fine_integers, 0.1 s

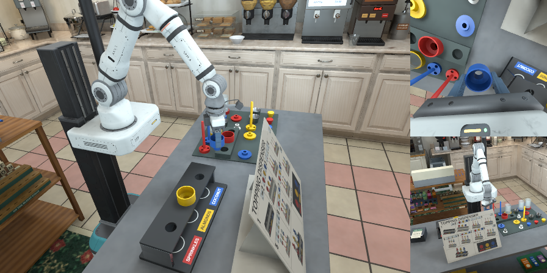R 533 -23 133, -1 1 -100, 47 -89 -1, 56. Base. Camera 799 -819 690, -31 78 -54, 94 33 -6
53323,-2264,13258,-30385,-7497,47,5636,0,0,0

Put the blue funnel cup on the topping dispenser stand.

52962,-7310,14636,-30735,-5897,40,5150,8,0,-1
